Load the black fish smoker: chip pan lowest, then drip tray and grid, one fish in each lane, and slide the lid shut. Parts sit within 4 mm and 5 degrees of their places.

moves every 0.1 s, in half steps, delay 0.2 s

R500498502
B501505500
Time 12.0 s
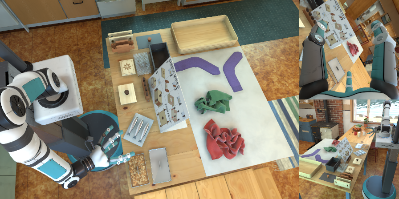C567 R468720287577529557558507419158t500410647i585472647m553573647r447573647l415472647e406608289

B504516500
B507531500
B510544500
B512553500
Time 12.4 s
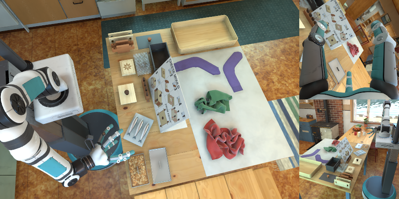C567 R468720291577529557558507419158t500410647i585472647m553573647r447573647l415472647e406607292

R501500504 B513555500
B512552499
B510544499
B507531500
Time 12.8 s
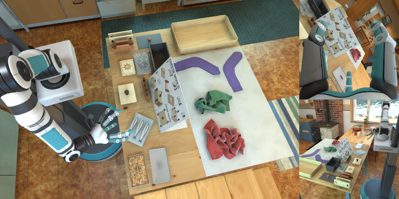C567 R465719315577529557558506419158t500410647i585472647m553573647r447573647l415472647e404607313

B504515500
hold
hold
hold
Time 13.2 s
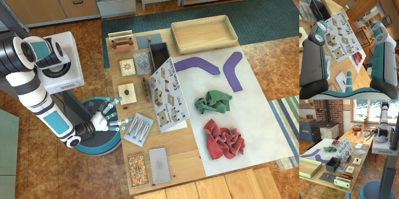C567 R464719327577529557558506419158t500410647i585472647m553573647r447573647l415472647e403608327

hold
hold
hold
hold
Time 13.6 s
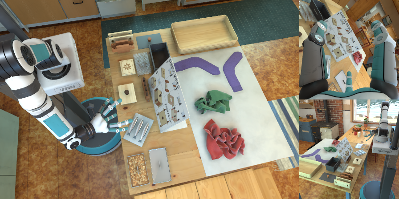C567 R464720325577529557558507419158t500410647i585472647m553573647r447573647l415472647e403608327

hold
R502500492493496502500t500502500i498501500m499498500r501498500l502501500
R504500484485492505500t500506500i494502500m497495500r503495500l506502500
R508502475476490505500t500509500i492503500m495493500r505493500l508503500
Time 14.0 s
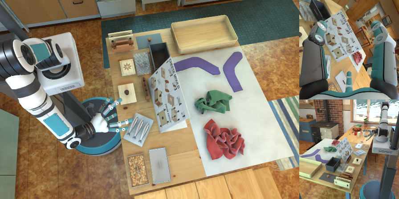C567 R464720325577529557558506419158t500410647i585472647m553573647r447573647l415472647e403608327

R509504469472488506500t500510500i490503500m494492500r506492500l510503500
R508504465470486507500t500509500i490503500m494492500r506492500l510503500
R508502465467484509500t500507500i490503500m493491500r507491500l510503500
R508502467467484509500t500506500i490503500m494491500r506491500l510503500
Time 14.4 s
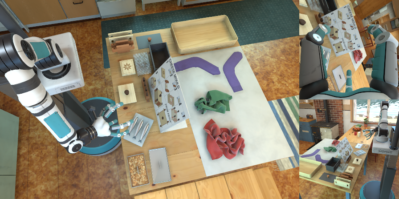C567 R466721319571542557564495424142t500421647i575476647m547564647r453564647l425476647e403606329

R510504467467484509500t500505500i490503500m494491500r506491500l510503500
R510504465467484509500t500506500i490503500m494491500r506491500l510503500
R510504465467486509500t500507500i490504500m493491500r507491500l510504500
R508502465467486509500t500508500i490504500m493491500r507491500l510504500
